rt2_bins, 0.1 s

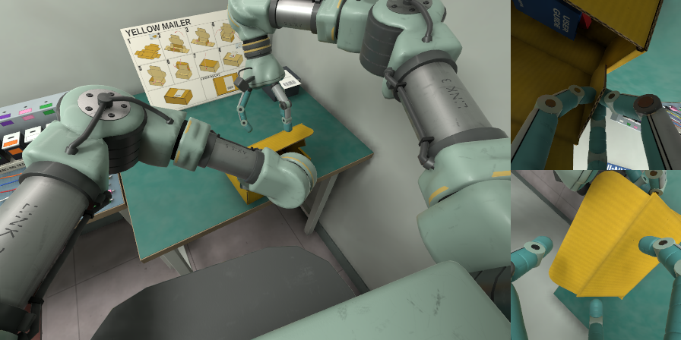R 521 -213 1023, -41 -11 -91, 88 22 -43, 104, tips 0 -60 147, 52 30 147, -52 30 147. L 487 -120 927, 75 16 -64, -65 38 -66, 0, tips 0 9 145, 8 -3 146, -6 0 145. Base. Head -19 52. Camera 98 -25 1418, 58 -20 -79, -32 -95 0

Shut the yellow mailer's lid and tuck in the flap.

0 126 129 123 128 129 128 68 128 128 128 128 128 128 128 128 128 128 128 128 128 128 128 233 128 128 128 128 128 128 128 128 128 128 128 128 128 128
